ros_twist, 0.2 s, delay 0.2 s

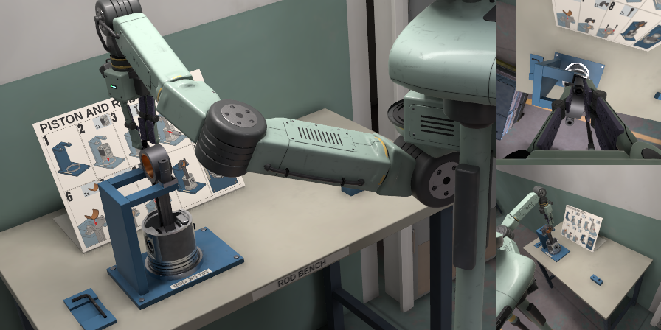R 759 123 1053, 0 0 -100, -19 -98 0, 20. Base. Camera -239 1142 1711, 53 -71 -47, -83 -54 -11

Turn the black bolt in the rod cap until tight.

twist: {linear: {x: 0.001, y: 0.000, z: 0.006}, angular: {x: 0.00, y: 0.00, z: 2.19}}
gripper: {position: 0.020}
cmd_vel: {linear: {x: 0.000, y: 0.000}, angular: {z: 0.00}}
